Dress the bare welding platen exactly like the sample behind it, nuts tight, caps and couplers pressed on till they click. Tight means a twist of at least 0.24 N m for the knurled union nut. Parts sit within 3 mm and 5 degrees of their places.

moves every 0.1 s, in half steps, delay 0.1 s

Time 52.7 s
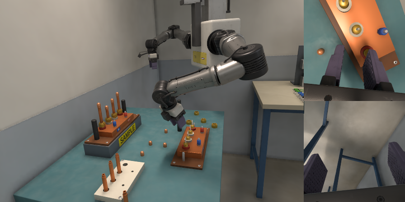C517 R497562665500600500482500598094e548496726 L519595460536589528561500421032e578527429

L434496458505432496500
L433496459506432498500
L431496460506432498500
L430496458506432498500e478500505
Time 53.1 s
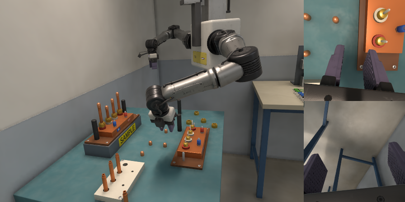C517 R497562665500600500482500598094e548496726 L505594451520586546592500461032e574529430

L429496456504432500500
L430494454505432502500
L433498455507430501500
L431498455505430502500
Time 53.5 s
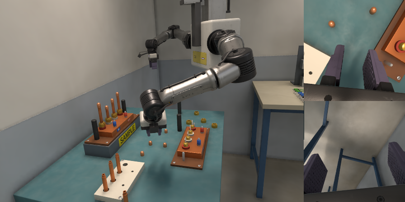C517 R497562665500600500482500598094e548496726 L492593442498584554600500504032e570530431

L430496454505432502500
L430494452504432505500
L430496452504430505500
L431496451504430505500
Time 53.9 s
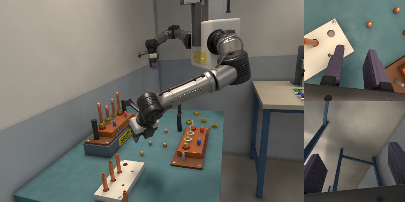C517 R497562665500600500482500598094e548496726 L476592431467581548582499557032e566532432

L431496449502432506500e477498508
L430496447501432508500e473494509
L432500448501438506500
L436508451501448506500
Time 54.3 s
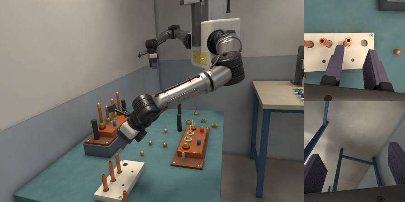C517 R497562665500600500482500598094e548496726 L462591419444578528544499590032e561532434

L447518462500464504500
L466526477499480503500
L485524491498492501500
L497514497
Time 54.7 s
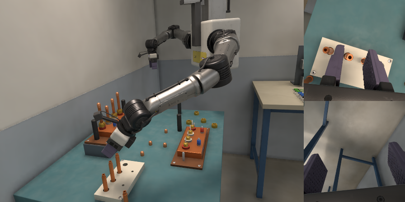C517 R497562665500600500482500598094e548496726 L451594411436576512517499598032e552535438

hold
hold
hold
L500520500
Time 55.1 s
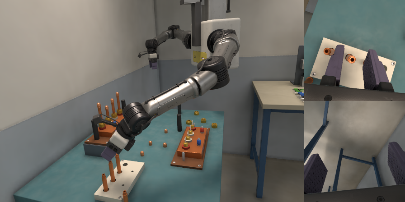C517 R497562665500600500482500598094e548496726 L451596410436576511516500599032e551536439

L500540500
L499560503
L499566503
L500558500
